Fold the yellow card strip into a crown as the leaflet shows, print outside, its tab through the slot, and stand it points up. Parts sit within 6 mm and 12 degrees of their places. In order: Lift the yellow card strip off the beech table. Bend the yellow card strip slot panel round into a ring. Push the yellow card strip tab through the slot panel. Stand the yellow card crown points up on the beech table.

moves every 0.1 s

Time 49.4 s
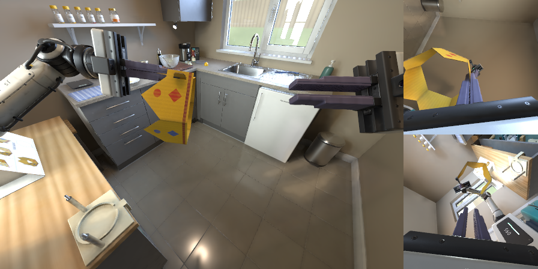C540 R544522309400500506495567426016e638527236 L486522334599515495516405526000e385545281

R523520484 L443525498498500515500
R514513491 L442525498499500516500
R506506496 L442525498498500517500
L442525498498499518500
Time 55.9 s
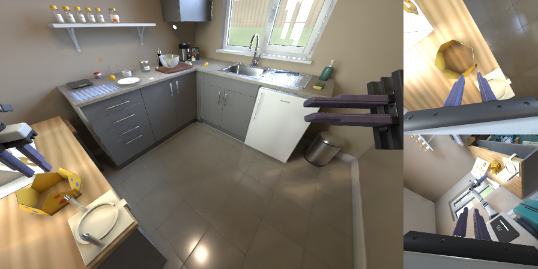C540 R549526305400501506496567426016e640531230 L363596320500600500589500545036e366537245

done
